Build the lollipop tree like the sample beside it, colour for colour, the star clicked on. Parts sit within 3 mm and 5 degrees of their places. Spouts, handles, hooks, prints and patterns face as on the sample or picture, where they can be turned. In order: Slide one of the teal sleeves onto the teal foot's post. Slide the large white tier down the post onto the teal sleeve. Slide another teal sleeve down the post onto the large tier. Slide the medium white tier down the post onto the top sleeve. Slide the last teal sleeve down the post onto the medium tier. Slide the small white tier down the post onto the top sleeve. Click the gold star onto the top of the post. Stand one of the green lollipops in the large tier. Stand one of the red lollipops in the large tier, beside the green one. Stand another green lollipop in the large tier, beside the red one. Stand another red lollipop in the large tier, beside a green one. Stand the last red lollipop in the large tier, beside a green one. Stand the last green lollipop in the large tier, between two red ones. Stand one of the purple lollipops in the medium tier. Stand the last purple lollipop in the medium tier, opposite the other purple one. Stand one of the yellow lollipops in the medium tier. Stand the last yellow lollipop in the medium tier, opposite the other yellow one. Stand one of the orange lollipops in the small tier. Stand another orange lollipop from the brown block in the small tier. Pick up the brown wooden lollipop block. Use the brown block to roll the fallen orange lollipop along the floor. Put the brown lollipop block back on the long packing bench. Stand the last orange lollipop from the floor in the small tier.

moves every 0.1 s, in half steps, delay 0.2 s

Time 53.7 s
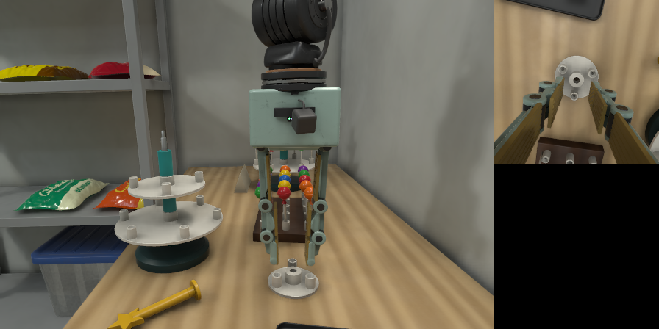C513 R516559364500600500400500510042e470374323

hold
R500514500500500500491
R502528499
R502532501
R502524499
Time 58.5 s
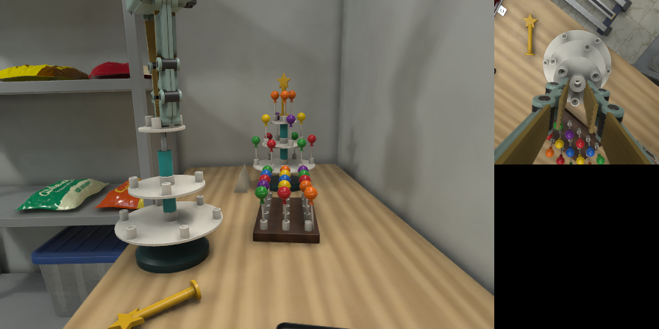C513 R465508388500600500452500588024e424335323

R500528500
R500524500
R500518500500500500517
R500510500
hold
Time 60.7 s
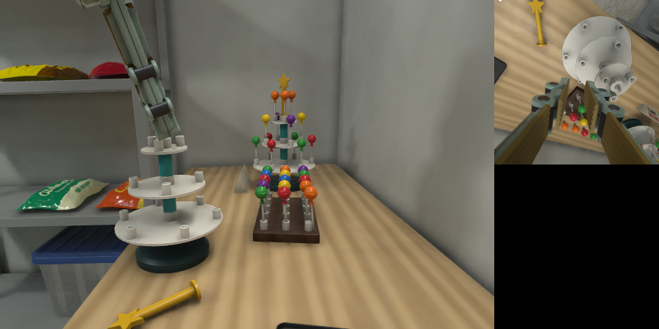C513 R468510364523593530459481589026e423321305

R506584463499502475500
R506582477497500476500
R502578487498498478500
R500578494498496478500
R501578498498494478500
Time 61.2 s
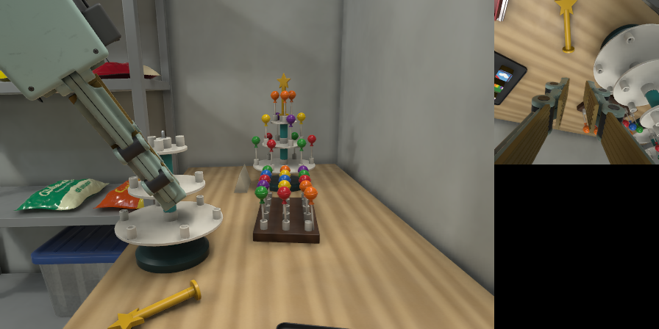C513 R471533348543584534457486589026e439347326

R499578502496492480500
R499576502498494480500
R499572504498494480500
R497554503499494484500
R499534502499496490500
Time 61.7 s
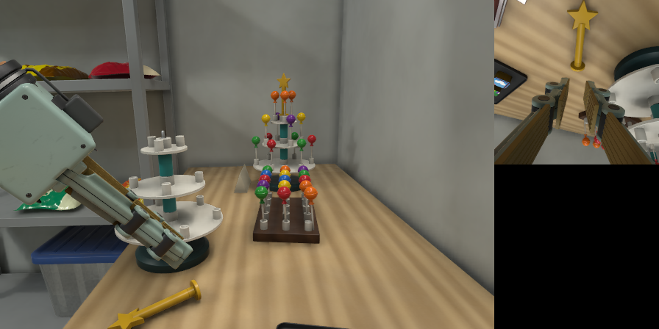C513 R472553347555576535450496586026e445379348

R498516501500498494500
hold
hold
hold
R502510501
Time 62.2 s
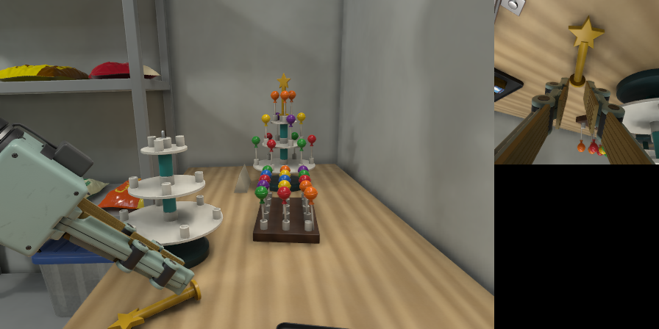C513 R471559348559572537447500585026e445389354

R502520501
R502528501
R501530502
R500524500
R498516501
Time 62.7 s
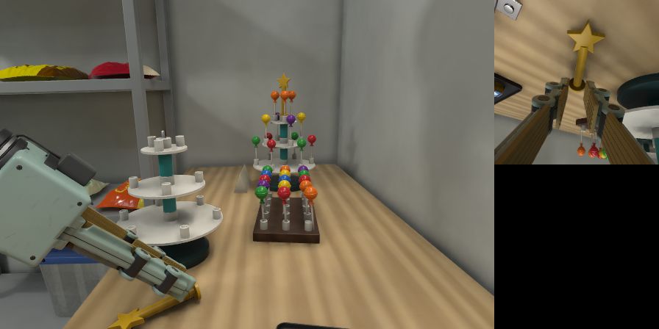C513 R472563348559572537447500585026e446395356

hold
R500502500
R502500499501500502474
hold
R500500500
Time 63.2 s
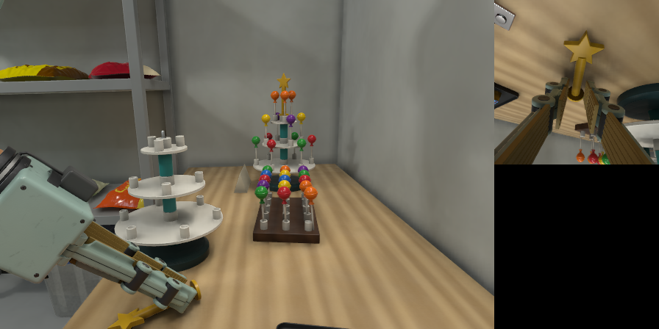C513 R472566348559572537447500585026e447397356

hold
hold
hold
hold
hold
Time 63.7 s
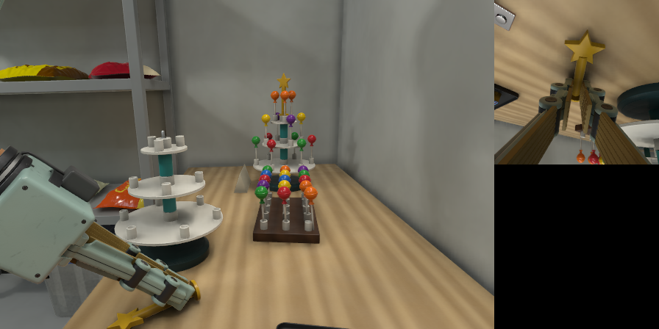C513 R472566348559572537447500585012e447397356

R500486500
R500470500
R500456500496502507500
R500452500493504517500
R501448502490504524500
R499444504491504526500
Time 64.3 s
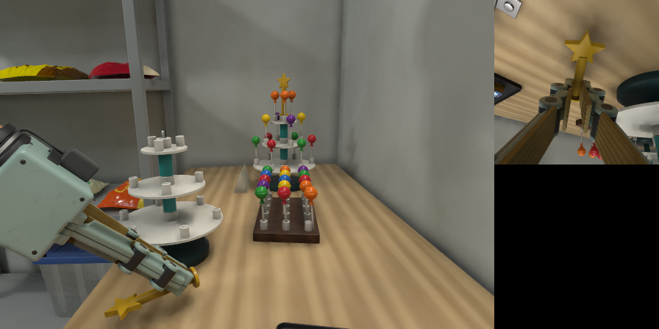C513 R472558348556575535448499586012e445383351

R502440506491504526500
R500438508490502528500
R502434514490500530500
R503432518489498533500
R505430524489496533500
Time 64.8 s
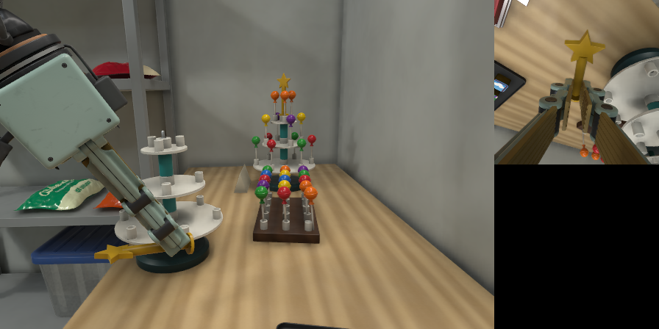C513 R472543350539588526452495587012e440350329

R506432527488494531500
R508434533488492529500
R510438539486490529500
R510442547484488530500
R511440564481486529500
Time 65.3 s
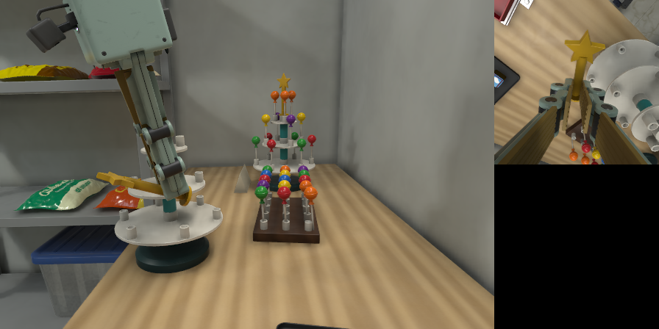C513 R473526357513598516449492586012e436332312

R509448564481484529500
R508454562481484529500
R503456560481482527500
R500458556478482525500
R495462552476482524500
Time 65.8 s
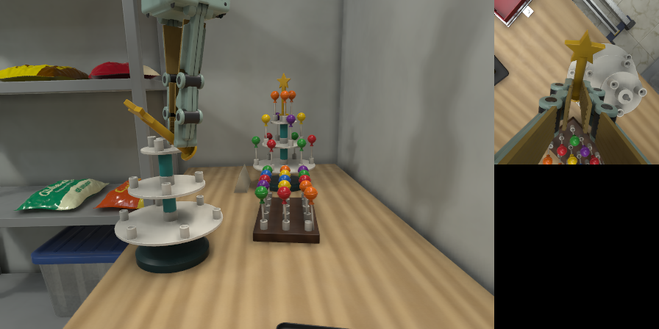C513 R475511372487599497438494579012e438337316

R489464547476482524500
R482466545476482524500
R475470541473482523500
R471478536471482523500
R473490529471484521500
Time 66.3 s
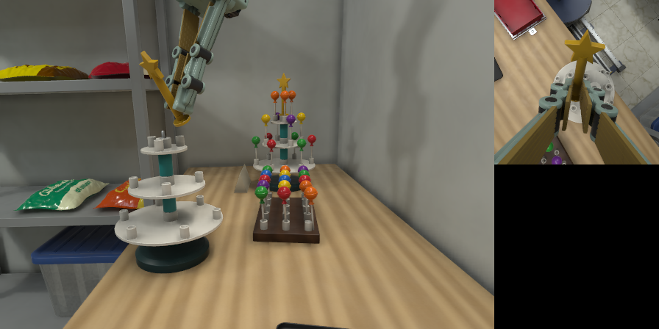C513 R471500384470591472427497568012e441353331

R478502523469486522500
R482516516469488522500
R486526510469490522500
R491530505472492519500
R495530504477494515500
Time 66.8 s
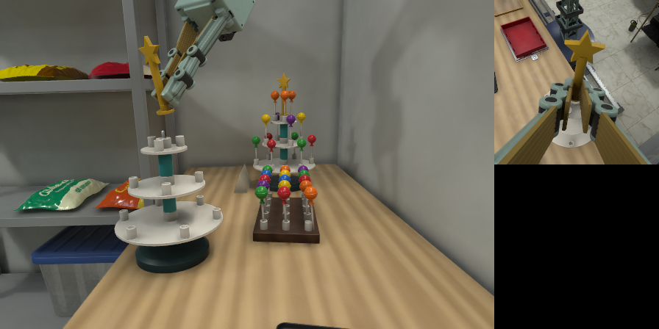C513 R465500390460574446419499559012e444379349

R498524501484496511500
R500518500490498507500
hold
hold
hold
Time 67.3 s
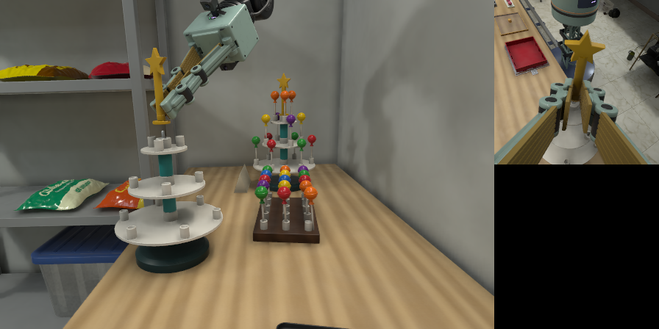C513 R465504391456563436417500556012e446395356

hold
R500508500499502498500
R502516499
R502520499
R502520501
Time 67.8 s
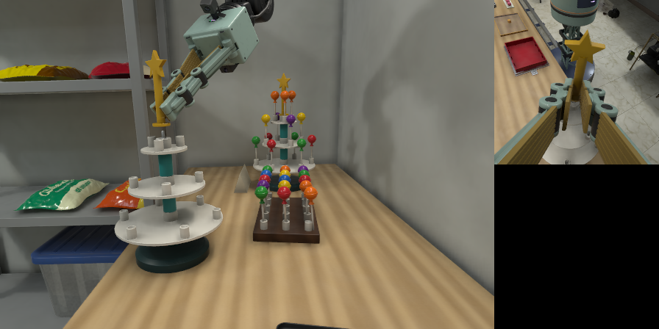C513 R465506390456563436418501557012e447397356

R501516502
R500516500
R498514499501500498500
R497514497505500496500
R496520495
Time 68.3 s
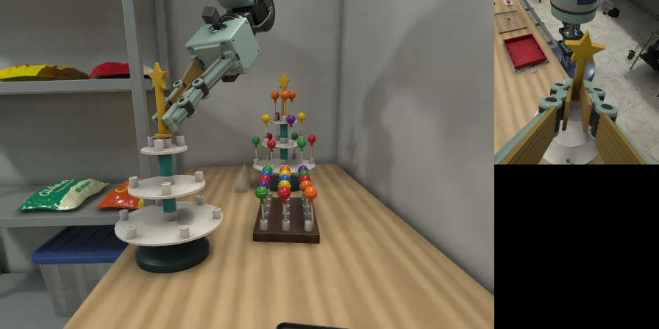C513 R465510390456563436418501557012e447400357

R496526495505500496500
R496526495
R496526495505500496500
hold
hold
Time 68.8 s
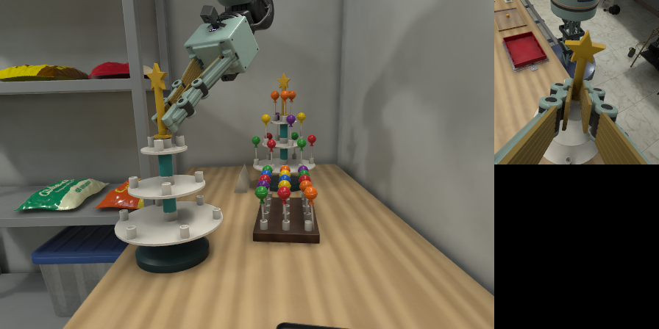C513 R465510390456564437418500557012e447398357

R498512499500500500500
R500502500496500501500
R500498500496500501500
hold
hold
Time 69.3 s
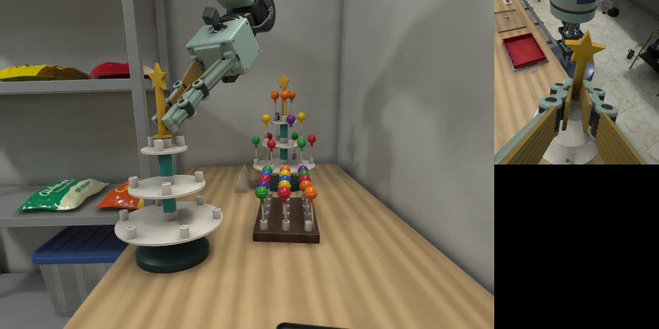C513 R465510390455563436418500557012e447400357

R500498500498500501520
hold
hold
hold
hold
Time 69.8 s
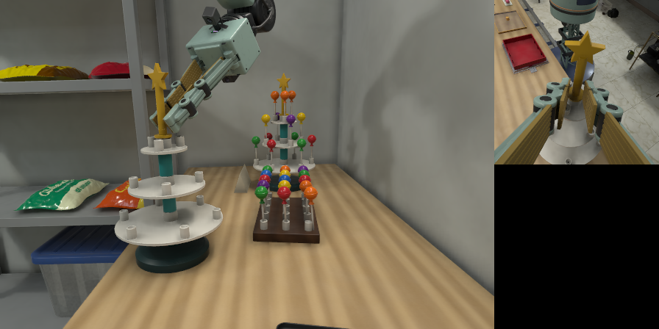C513 R465510390455563436418500557030e447400357

hold
R508488512
R518480524501500498500
R533488526510504491500
R544506520520508482500
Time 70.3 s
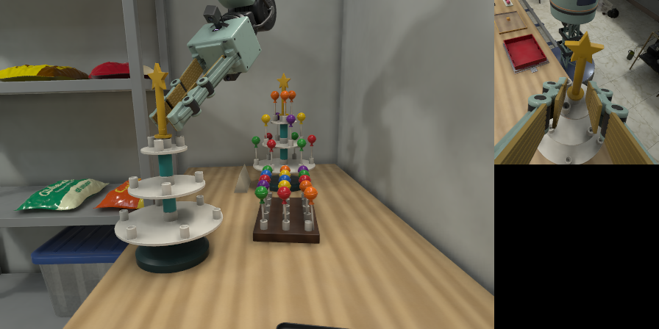C513 R467508393456563436418501557032e448402358

R555520515524510476500
R558532512527510473500
R564538510529510470500
R565536508531510470500
R564540510531510470500
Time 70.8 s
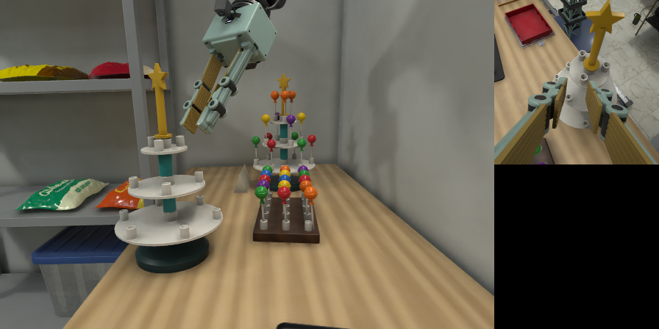C513 R481514397465581453424504564032e450390351

R563542508530512468500
R559544507530510468500
R554544507530510468500
R548548506531510470500
R543550504529510470500
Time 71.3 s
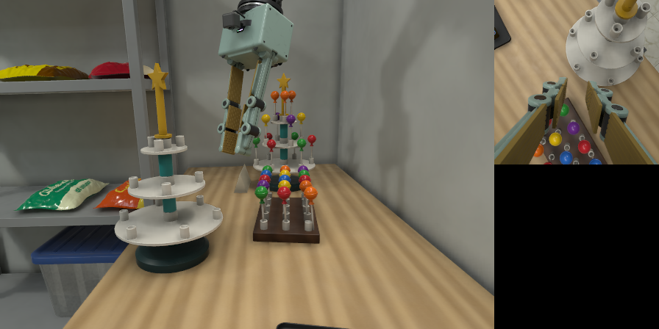C513 R496526399484596477432506573032e452376342

R530546503525508472500
R518540503522506477500
R509528502516504483500
R504516499509504489500
R500508500505502494500
